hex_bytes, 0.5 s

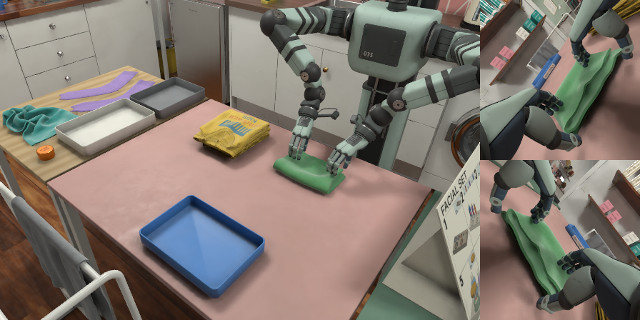R 204 704 1000, -10 98 -19, -43 -22 -88, 64, tips 13 1 104, 18 77 105, 3 78 105, -11 78 102. L 307 697 911, -17 98 -10, 83 20 52, 57, tips 12 -5 104, 18 -74 105, 3 -75 105, -11 -75 102. Base. Camera 1534, 0 59 81, 100 0 0

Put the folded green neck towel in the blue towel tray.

8077ED86F80080080032E80080080080080080080080080080080080080281186E8257F8802496800800800800800800800800800800800800800800800
